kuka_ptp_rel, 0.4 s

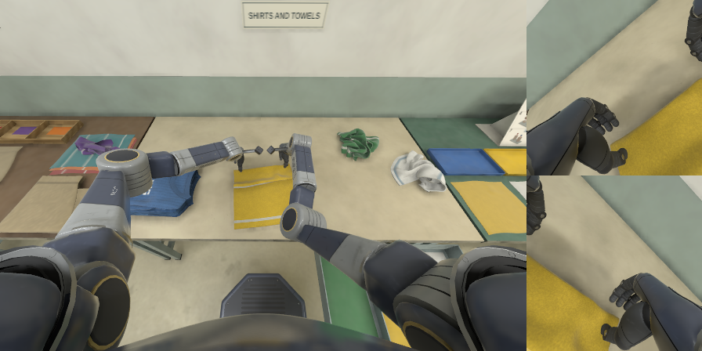R joints -27 48 44 47 -22 -54 -18, 662 -100 851, -7 -1 -100, 98 18 -7, 37, tips 15 21 124, 21 73 125, 4 73 125, -13 73 121, -27 76 109. L joints 18 70 -106 56 49 -47 66, 637 108 852, -7 0 -100, -99 -8 7, 37, tips 15 -21 124, 21 -73 125, 4 -73 125, -12 -73 122, -27 -76 109. Torso joints 663. Base. Head 0 54. Camera 108 1 1514, 58 0 -82, 0 -100 0

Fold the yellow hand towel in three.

R: PTP_REL {A1 1.58, A2 -0.62, A3 -0.30, A4 -4.30, A5 0.55, A6 4.08, A7 -0.47}
R: GRIP(37.8)
L: PTP_REL {A1 -0.73, A2 -3.10, A3 -0.49, A4 -2.54, A5 -3.03, A6 2.54, A7 1.40}
